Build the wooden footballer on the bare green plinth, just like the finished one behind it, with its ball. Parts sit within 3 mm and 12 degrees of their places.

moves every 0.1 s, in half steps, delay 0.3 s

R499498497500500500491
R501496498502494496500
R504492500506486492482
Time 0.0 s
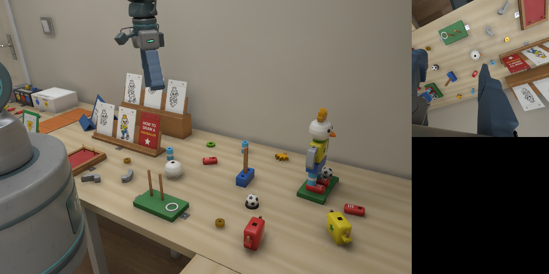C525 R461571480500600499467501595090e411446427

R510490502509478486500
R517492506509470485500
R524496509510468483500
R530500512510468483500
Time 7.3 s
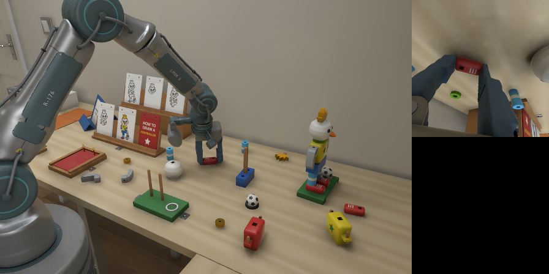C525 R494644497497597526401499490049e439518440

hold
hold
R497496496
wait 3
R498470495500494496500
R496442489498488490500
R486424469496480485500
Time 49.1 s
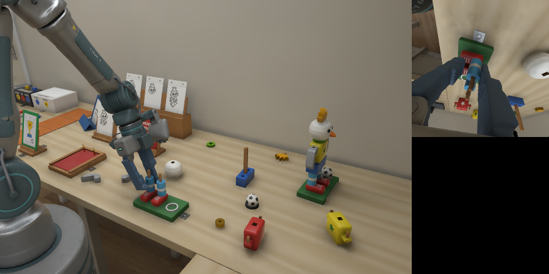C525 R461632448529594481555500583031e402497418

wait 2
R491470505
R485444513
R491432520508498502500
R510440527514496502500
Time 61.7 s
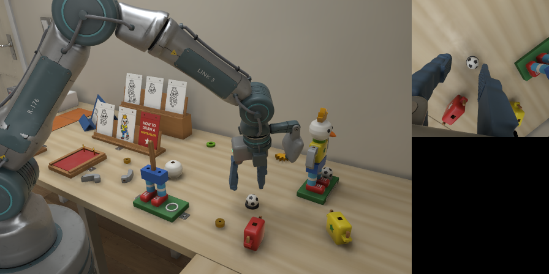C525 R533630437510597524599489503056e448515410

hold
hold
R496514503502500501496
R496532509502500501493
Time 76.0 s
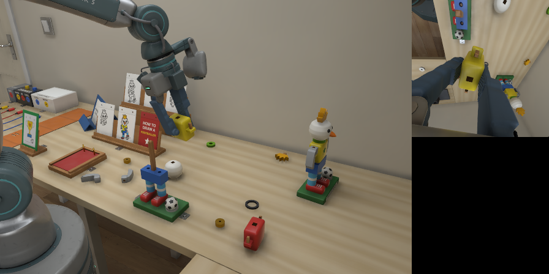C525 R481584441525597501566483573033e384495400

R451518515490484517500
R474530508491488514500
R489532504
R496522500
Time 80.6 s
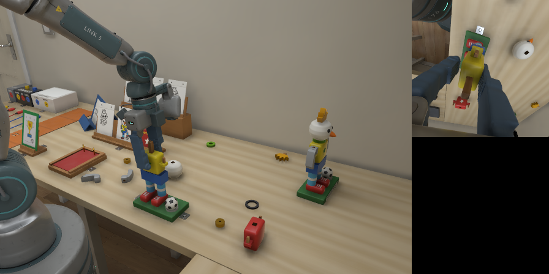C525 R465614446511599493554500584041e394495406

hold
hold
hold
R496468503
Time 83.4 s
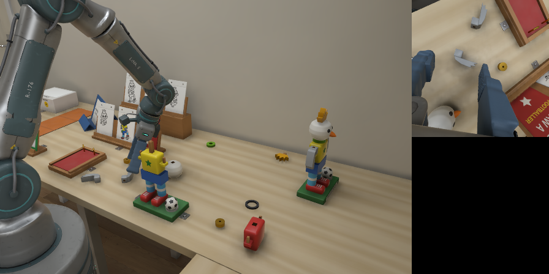C525 R437634487457590502487492599081e420507438

R486538491500510500500
R485532495500504500497
R486526498
R491518496500500500493
R494508495
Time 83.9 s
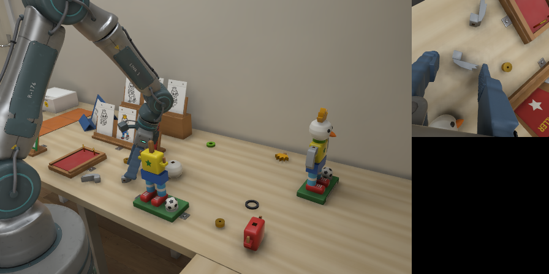C525 R435641486457590504493492599073e423509440

R496502494
hold
R496502494500500500485
hold
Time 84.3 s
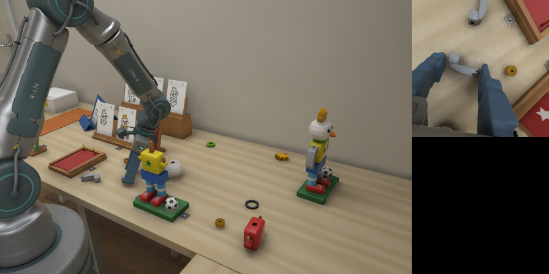C525 R434644486457590504493492599065e423510441

hold
hold
hold
hold
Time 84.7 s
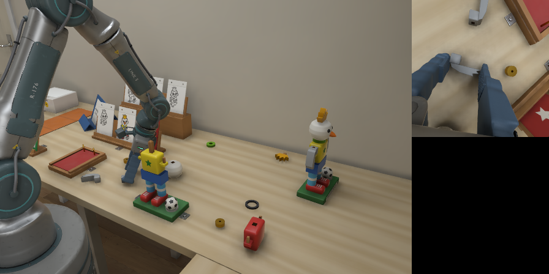C525 R434644486457590505493492599059e423510441

R500480496500496496500
R500458496501492487500
R505440498506486478500
R512438497507480475500
R521442497506478472500
R529450496507478470500
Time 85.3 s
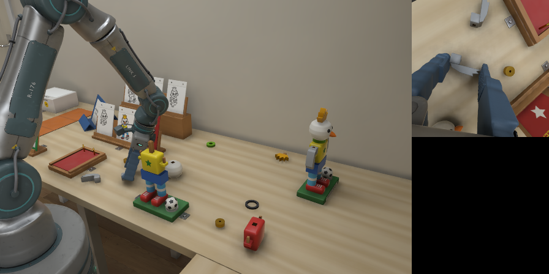C525 R434639486463593504488491599058e416505435

R536458493507478470500
R545466492505476469500
R556474493505476469500
R563480492505476469500
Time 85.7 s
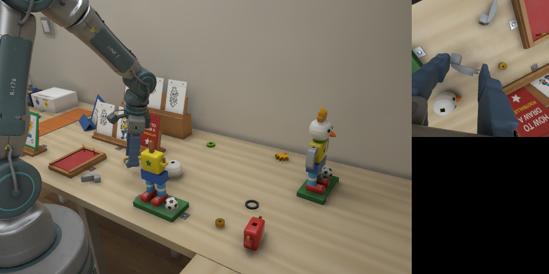C525 R439627485482598505471490595058e407500426

R569488490506474472500
R573494490508474473500
R580498489510474474500
R583500488509472476500
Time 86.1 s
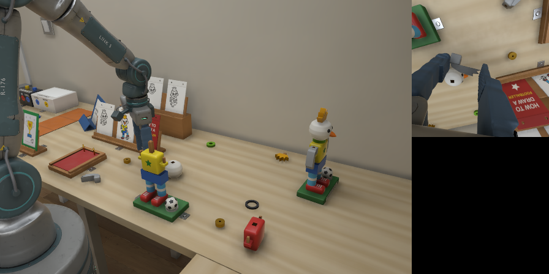C525 R451623484503600507452495588058e404498422

R585504489510470478500
R585508489514470480500
R583512488517472483500
R579512486518472486500
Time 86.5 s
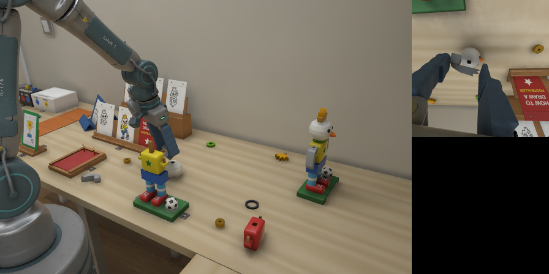C525 R469623482517597516434499575058e407499421

R573512485517474488500
R566512487517474488500
R561512487518474489500
R560514486521474492500
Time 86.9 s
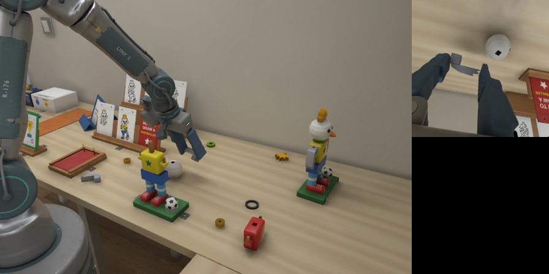C525 R486626480522592532420499559058e416501420

R556516484525474494500
R550516483526472492500
R542518482526472492500
R532520478528474493500
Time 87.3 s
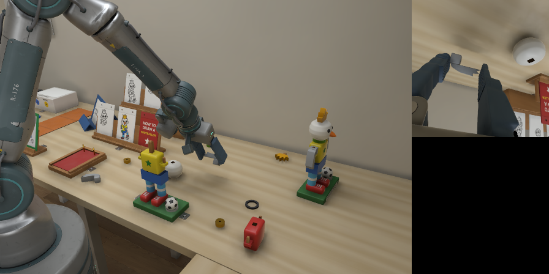C525 R499629477519585548410496543058e429505419

R523524475528478493509
R514522475526480492500
R504522478522482495500
R499520479518488495500
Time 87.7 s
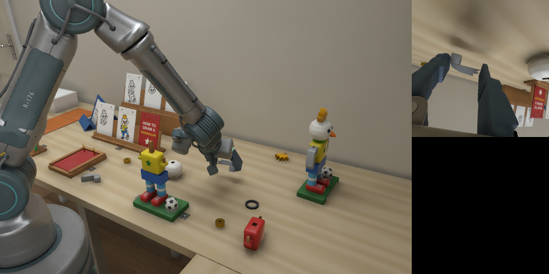C525 R507634473512573567403494523058e444513415

R497520479511492496500
R496518480505496498500
R498514486
R496506494
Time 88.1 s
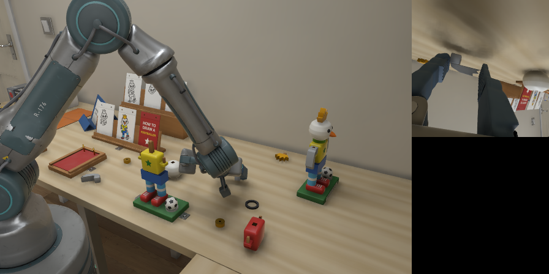C525 R509639468506562579401495512059e454520410

R496502498497500501507
R497500501
hold
hold
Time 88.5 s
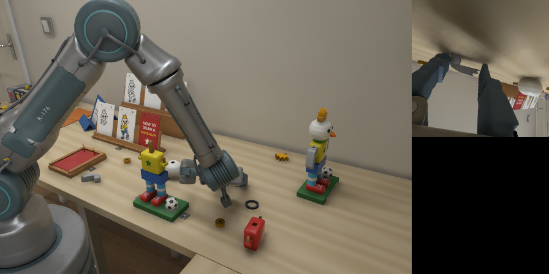C525 R508641466506560580401496511059e455521409

hold
hold
hold
hold
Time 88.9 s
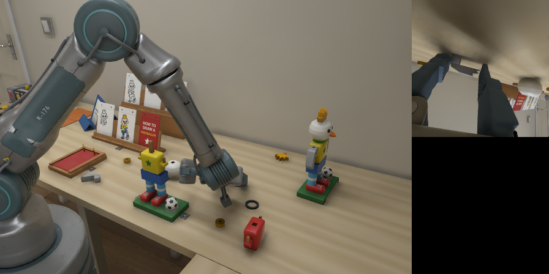C525 R508641466506561579401495511059e455521409

hold
R497498501502500501516
hold
R497498501500500500500
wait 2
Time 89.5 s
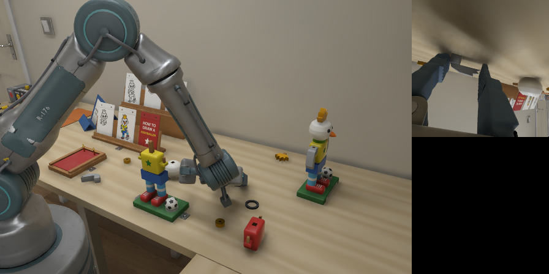C525 R508641466506560579401495511059e456521409

hold
hold
R491498500
R488498501
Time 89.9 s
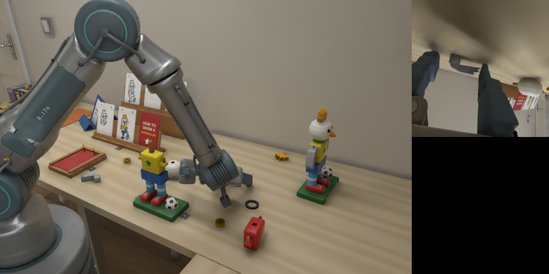C525 R508641466506561579401495511075e455521409

hold
hold
hold
R494486484498498499500
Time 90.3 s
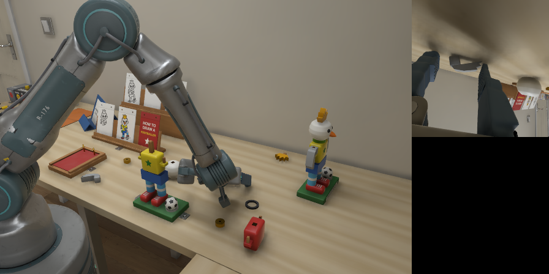C525 R507641466506561579401495511075e455521409

R492474470497496496500
R496474471493490492500
R499486484485482489500
R502490492481476484500
R503490495480474482500
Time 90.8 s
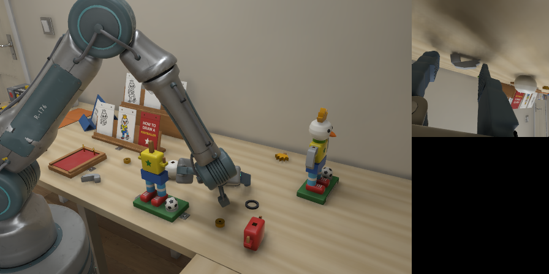C525 R506638462505562578400497509075e452518407

R506488496480472482500
R508490497481470484500
R510490498482470487500
R509490500482470487500
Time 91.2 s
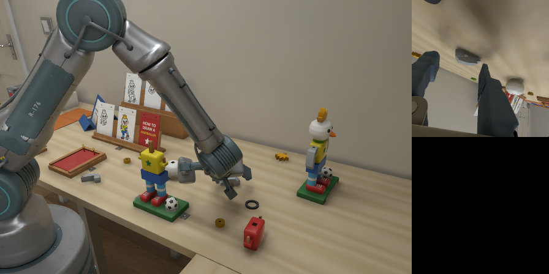C525 R507636460500572570401509491075e448515409

R510488502484470488500
R510488502483470490483
R510490502485468491500
R512490503485468491467
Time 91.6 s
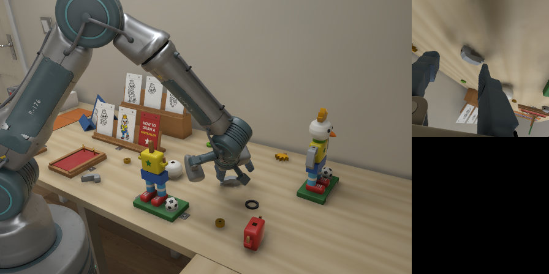C525 R509635460493581559407516467075e448515412

R512490503486466491500
R512488503485466493500
R510488502487466494500
R509490504487466494500
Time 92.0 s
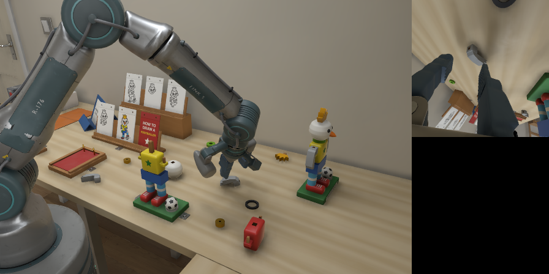C525 R512633460486588546418516444042e449517415

R510492502488466497500
R512490503487464499500
R510492502489464499500
R507494503491464500500
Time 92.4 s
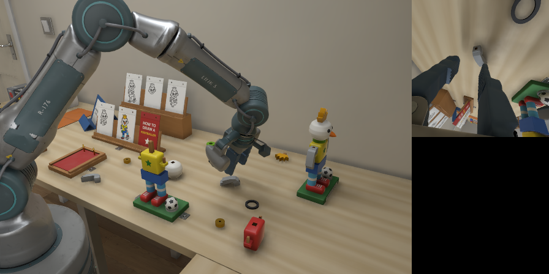C525 R515631461479592533436513424042e452520419

R505498503490466502500
R504502502492468503500
R499504502494470504500
R496506500495474502500
